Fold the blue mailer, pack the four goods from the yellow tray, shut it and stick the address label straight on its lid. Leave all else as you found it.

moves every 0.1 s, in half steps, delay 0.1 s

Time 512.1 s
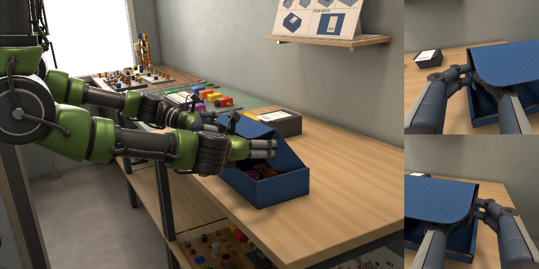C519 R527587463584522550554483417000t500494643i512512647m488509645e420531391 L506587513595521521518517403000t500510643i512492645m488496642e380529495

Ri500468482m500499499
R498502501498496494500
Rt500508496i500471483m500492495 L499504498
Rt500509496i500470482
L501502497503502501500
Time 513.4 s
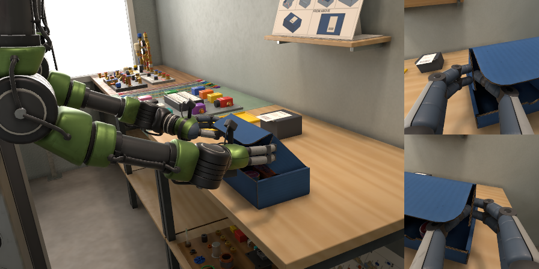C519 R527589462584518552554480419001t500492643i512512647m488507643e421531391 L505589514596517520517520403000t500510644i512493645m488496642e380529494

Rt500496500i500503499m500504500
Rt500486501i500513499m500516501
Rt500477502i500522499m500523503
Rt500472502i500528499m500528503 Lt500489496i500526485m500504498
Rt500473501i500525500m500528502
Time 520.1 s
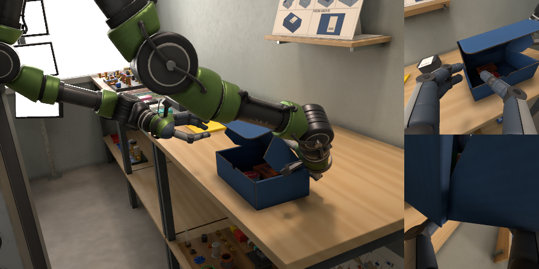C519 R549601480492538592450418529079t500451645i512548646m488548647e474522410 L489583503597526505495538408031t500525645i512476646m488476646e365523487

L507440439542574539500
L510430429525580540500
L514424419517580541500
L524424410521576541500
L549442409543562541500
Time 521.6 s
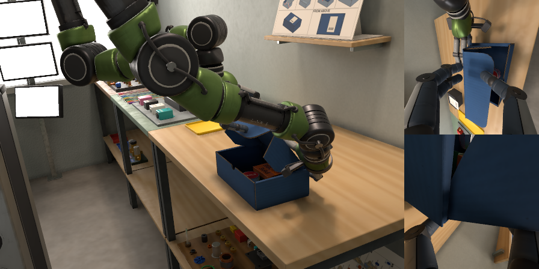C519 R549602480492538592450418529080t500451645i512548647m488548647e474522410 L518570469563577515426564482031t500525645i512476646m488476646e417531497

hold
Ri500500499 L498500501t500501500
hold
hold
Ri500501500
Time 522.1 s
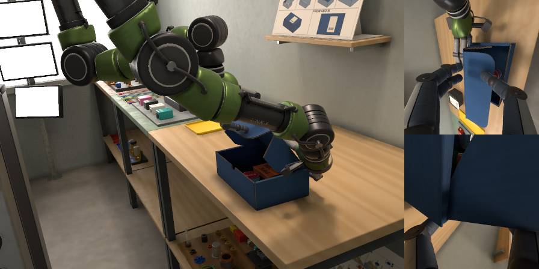C519 R549602480492538592450418529079t500451645i512548646m488548647e474522410 L518570469563576515426565483032t500525645i512476646m488476646e417531496

hold
R496498502 L496500502
hold
Lt500501501
hold
L498500501
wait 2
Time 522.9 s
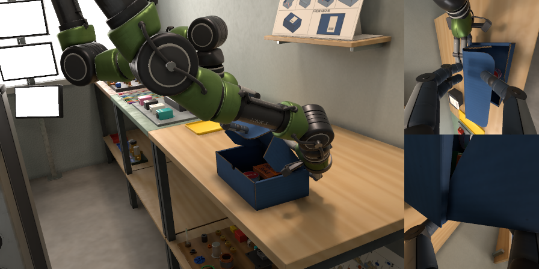C519 R549602480492538592450418529080t500451645i512548646m488548647e474522410 L518570469563576515426565483032t500525646i512476646m488476646e417531496

Lt500501500
L503498503499498503500
Ri500500501 L511498506498496505500
L521496509496494510500
L531498513496492517500
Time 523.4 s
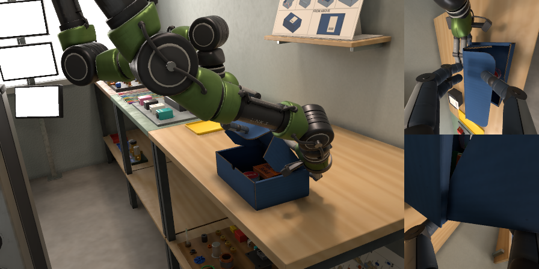C519 R549601480492538592450418529080t500451645i512548646m488548647e474522410 L519570470562577515425564482032t500526646i512476646m488476646e418531496

L531502513495492519500
L526510511494494522500
L516516507493496520500t500500499
R496498500i500499499 L506520504494500518500t500499499
L501522502496500512500
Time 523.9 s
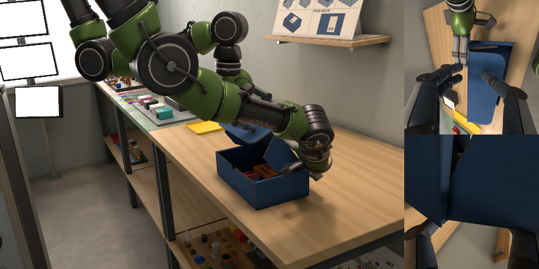C519 R549602480492538592450418529080t500451645i512549647m488548647e474522410 L524572472551585515419553476033t500526646i512476646m488476646e428528494

R493498499 L496524500497500510500
R493498499 L494526500
R490498497 L493528499t500501501
L493530499
R493498499 L490530497500500496500
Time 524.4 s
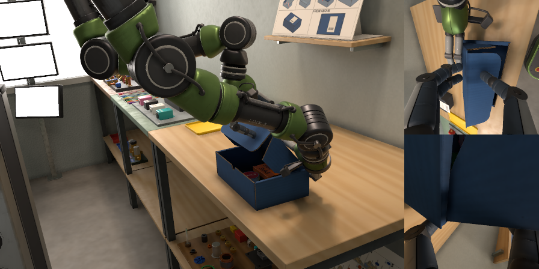C519 R548601480492538592450418529079t500451645i512547646m488548647e473523410 L524576472545588513415547475031t500524645i512476646m488476646e431527494

R493498499 L488530498503500490500
L486530497505500485500t500501501
Rt500500501 L485530495505500481500
L483530496507500480500t500501501
L485530495505502481500
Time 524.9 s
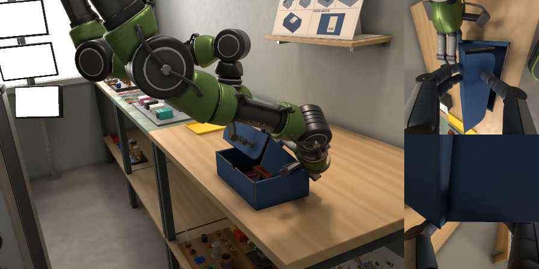C519 R548601479492538592450419529080t500450645i512547646m488548647e472523409 L522582471550585515418552476032t500525646i512476647m488476646e426529494

L486532497505502481500
Rt500502500 L488532498505500481500i500501500
L488532498505500481500
L488530498505500481500
Rt500502500 L488528498505500481500
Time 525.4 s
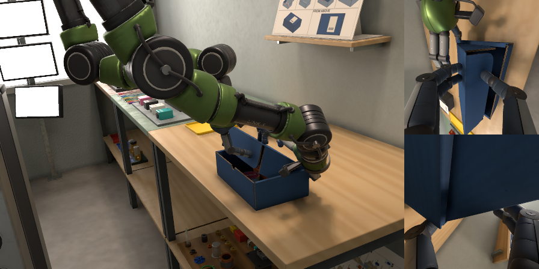C519 R548601479492538592450419529081t500450646i512547646m488548647e472523409 L520588470561577518426563478033t500526646i512476647m488476647e418531496

Rt500502500 L490526497506500482500
L490526497
Rt500502500 L490524497
L490524497t500500499
L490520497498500501500
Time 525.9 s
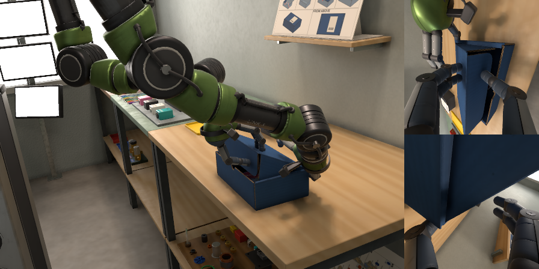C519 R548601479492538592450419529080t500451646i512547646m488548647e472523409 L518592470567572520431570480033t500526646i512476647m488476647e414531497

L493518499499500503500t500499499i500502500
L495512498498500505500
Lt500497500m500502500
L498504501t500494499i500505499m500505499
hold
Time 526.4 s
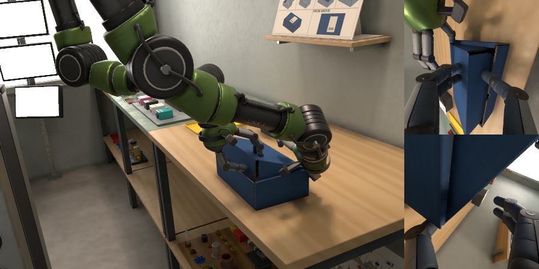C519 R548601479492538592450419529080t500451646i512547646m488548647e472523409 L517595469566573519430568479035t500527645i512475647m488475647e414531497

Lm500504499
hold
Li500504499
L498500501499500503500
L498500501497502510500
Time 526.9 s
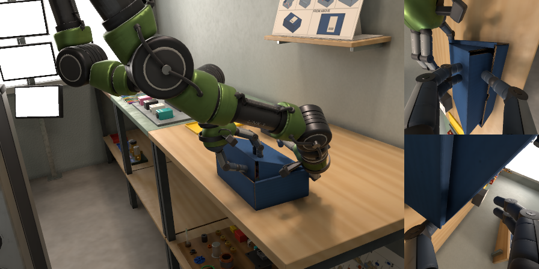C519 R548601479492538592450419529080t500451646i512547646m488548647e472523409 L517596469565573519430568479034t500527645i512476646m488476646e414531497

L498498501494502522500
L496498502490502534500
L496500502488500544500m500504499
L494504500486500549500
L495508498485500547500i500504499
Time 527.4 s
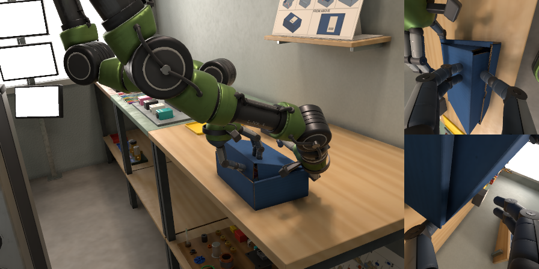C519 R548601479492538592450419529079t500451646i512547646m488548647e472523409 L516596469551585515419553477030t500524645i512476646m488477646e420530496

L493514499487500542500t500499500i500503500
L492518497489500532500i500502500m500501500
Rt500499500 L490524497494500522500t500502500i500501500
L490528497495500515500t500503501i500499501m500498501
L491530499
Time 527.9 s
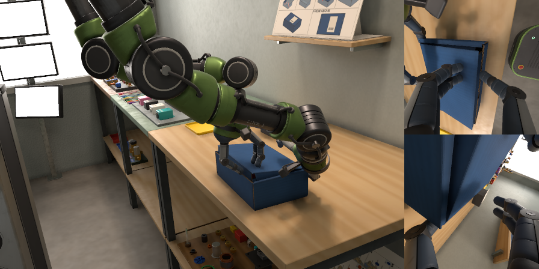C519 R548601479492538592450418529079t500452646i512547646m488548647e472523409 L514600469530595508409531474029t500523645i512477646m488477646e432527494

L493528499i500499500
L496528500m500499500
L497524499
L498518501i500501500
hold
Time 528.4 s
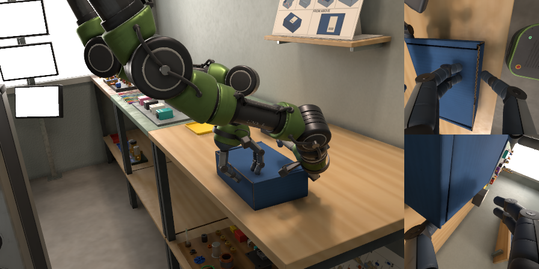C519 R548601479492538592450418529080t500451646i512547646m488548647e472523409 L514604468527596508408529473033t500525646i512475646m488475646e434526493

hold
R500500500 L498514501
Li500501501m500501501
Li500501501
Li500501501
Lm500500502
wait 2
L496510500500502504500i500501502m500500502
R503498501 L494506500
R505498502 L493500503
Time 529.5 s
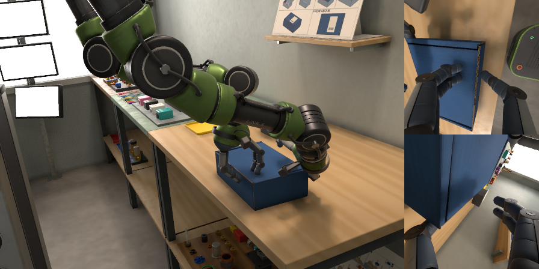C519 R548601479492538592450419529080t500451646i512547646m488548647e472523409 L514604468529595508408530473032t500525646i512476646m488476646e434526493

R508496499 L493492503498504505500
R510488481 L493486503i500502500
R509478458 L494478502499502503500m500501500
R506468435 L496472502501502497500i500501499m500501499
R505460418 L496468500i500500499
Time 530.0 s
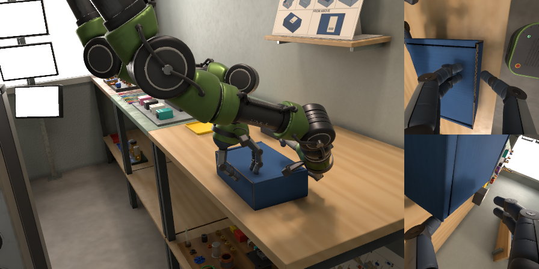C519 R550600477492538592450418529080t500451646i512547646m488548647e472523409 L513603469527596507407528475032t500525646i512476648m488476648e433527493

R506454409 L494468500501500493500m500500499
R501450409 L495466498503500490500
R483438423 L493466499503500486500i500499500
R465428441 L493466499505500485500
R456430462 L494468500504500483500
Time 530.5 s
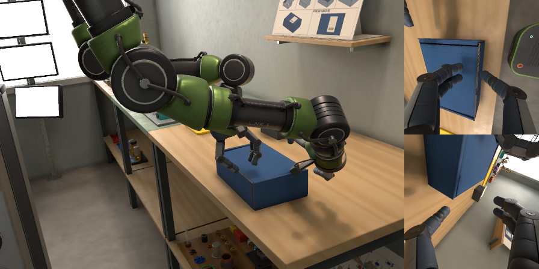C519 R550590460492538592450419530080t500451646i512547646m488548647e462528401 L513596468532594508409533476032t500525646i512476647m488476647e428528494

R458440476 L492474501505500485500
R469458487 L494482500
R480474493
R490486497
hold
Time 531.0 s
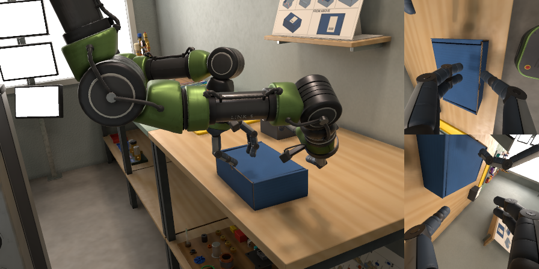C519 R543581455492539592450419530080t500451646i512548646m488548647e455530399 L512592468539591511412541477032t500525646i512476647m488476647e424529495

hold
hold
hold
R491498521493496509500 L489490522498498494500t500499500i500501500m500501500
R486498545483492522500 L484480545496496491500t500493498i500505499m500505499
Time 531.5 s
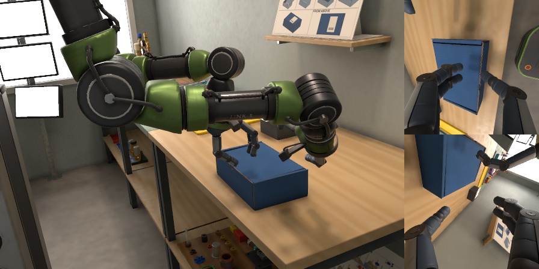C519 R543580455492538592450418529080t500451646i512548646m488548647e454530399 L512592468539591511412541477032t500525646i512476647m488476647e424530495

R478498583468488539500 L471468581493494483500t500496500i500504500m500504500
R471500605458486550500 L463458610492494480500t500494499i500505499m500505499
R473498602455488549500 L455450628492492475500t500488496i500510497m500510497
R478498583461492537500 L454446636494492474500t500497499i500503499m500502499
R484498556471496525500 L457446637498492475500t500503501i500499501m500499501
